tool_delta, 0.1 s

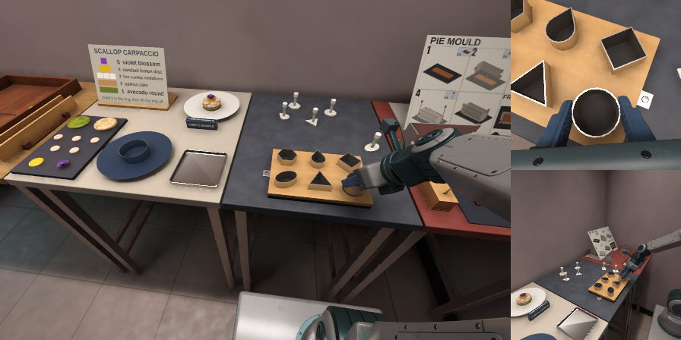R 257 430 374, -18 84 51, 94 0 33, 50. Base. Camera 486, 0 72 69, 100 0 0

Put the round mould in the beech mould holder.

R499500502500500500490 B500500500
